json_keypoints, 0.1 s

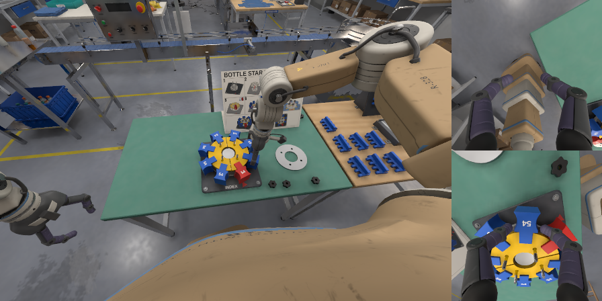R 379 -234 103, 2 1 -100, -85 53 -1, 48, tips 0 -33 146, 0 32 146. L 289 347 153, 0 0 -100, 83 -56 0, 47, tips 0 32 146, 0 -32 146. Base. Head -17 54. Camera 87 -21 619, 55 -17 -82, -30 -95 0
{"right": {"points": [377.5, -235.3, 222.6, 408.1, -252.3, 102.9, 350.6, -216.1, 102.3], "thumb": [0.0, -32.8, 145.8], "index": [0.0, 31.7, 146.5]}, "left": {"points": [288.6, 346.5, 272.5, 316.6, 327.7, 152.5, 260.9, 365.7, 152.5], "thumb": [0.0, 32.3, 145.6], "index": [0.0, -31.7, 146.1]}, "base": [0.0, 0.0, 0.000], "head": [-0.301, 0.950]}

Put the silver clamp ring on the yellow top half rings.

{"right": {"points": [377.6, -235.2, 243.1, 408.0, -252.5, 123.4, 350.4, -216.1, 122.9], "thumb": [0.0, -33.5, 145.8], "index": [0.0, 32.2, 146.5]}, "left": {"points": [288.6, 346.5, 272.5, 316.8, 327.6, 152.6, 261.0, 365.6, 152.5], "thumb": [0.0, 32.2, 145.6]}, "head": [-0.299, 0.950]}
